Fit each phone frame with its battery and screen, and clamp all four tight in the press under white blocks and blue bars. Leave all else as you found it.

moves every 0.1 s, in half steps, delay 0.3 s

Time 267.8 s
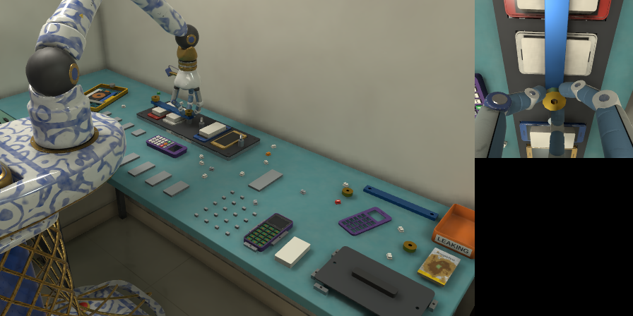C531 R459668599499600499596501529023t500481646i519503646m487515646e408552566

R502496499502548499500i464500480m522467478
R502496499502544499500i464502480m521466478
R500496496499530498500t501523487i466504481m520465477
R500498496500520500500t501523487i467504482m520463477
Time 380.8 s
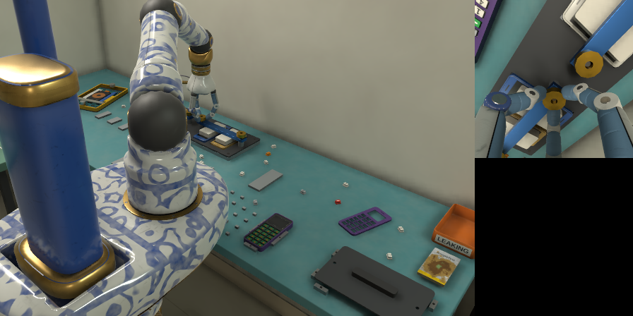C531 R470668589499600499563501578023t500481646i517510646m483510646e454571517

R502496499500548500500
R502496499499546498500
R502496499500546500500
R502496499500548500500
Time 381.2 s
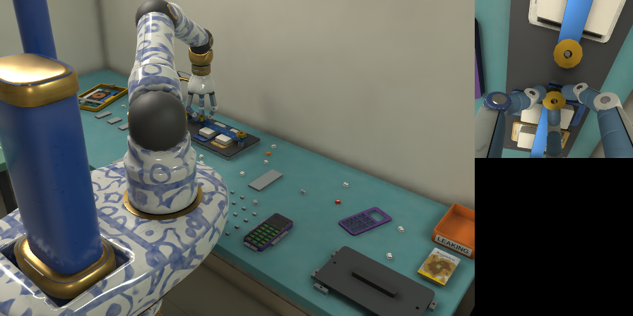C531 R470668589499600500586501552023t500481646i517509646m483510646e452572517

R500496500500548500500i467487478m526480480
R500498500500548500500
R502498499500548500500i466489478m525478480
R502496499500548500500
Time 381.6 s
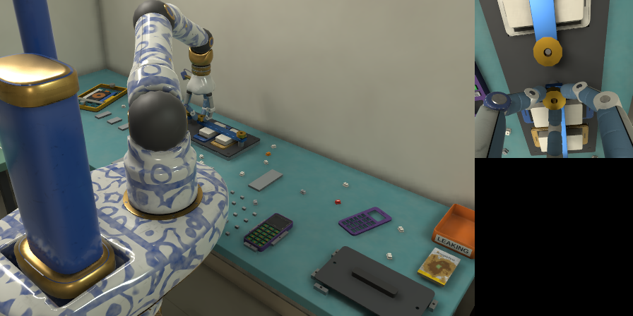C531 R470668588499600500599501515022t500481646i518507646m485512646e450573517

R503496501500546500500i465491478m524476480
R503498501500536500500
R502498499499524498500t501523487i464493478m522474480
R502496499499518498500
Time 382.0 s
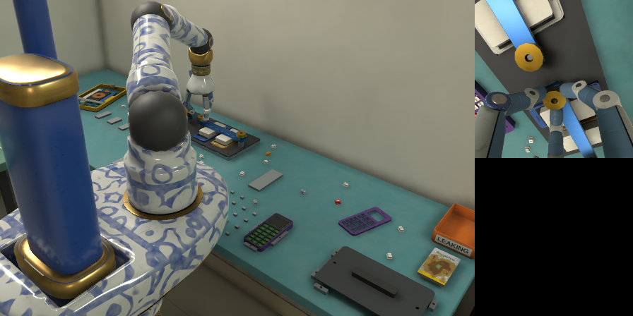C531 R470668589499600500598501481023t500481645i519506646m486513646e449574517

R502498499500518500500t501523487i463495478m522472480
R501500497500494500500t501523487m522471479
Rt501523487i466497480m522469478
hold
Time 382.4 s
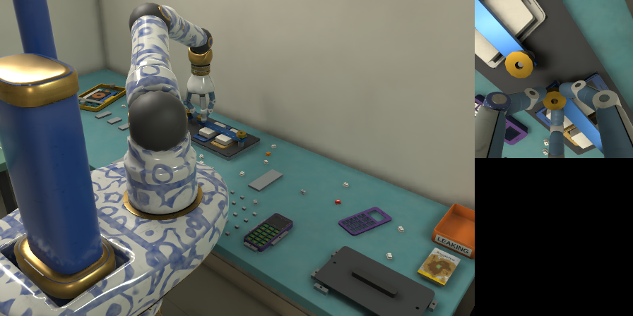C531 R470668589500600500594500466023t500481646i518505646m486514646e448575517

Rt501523487i466497480
hold
R499498498500500500500t501523487i466498480m523469477
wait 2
Rt501523487i468497481m523468477
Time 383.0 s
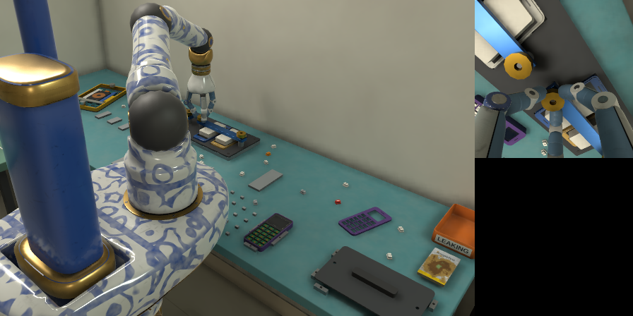C531 R470668589500600500595500468022t500481646i515507645m483513647e449575517

R499498498
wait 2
Rt501524487i469497482m524467476
Rt501517491i477498488m522477483
Rt500505498i493500497m506493497
Rt500499500i501500500m499500500
Rt500499500i501501500m499500500
R499500498t500499500i500501500m498500500
Rt500498500i500502500m498500500
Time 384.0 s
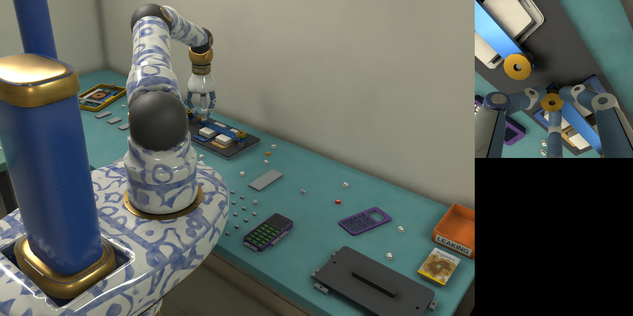C531 R470668589500600500595500468026t500479646i516508646m481514647e449575517

Rt500494500i505505500m495501500
Rt500494500i507506500m495500499
Rt500496500m497500499
Ri504502500
Ri501500500
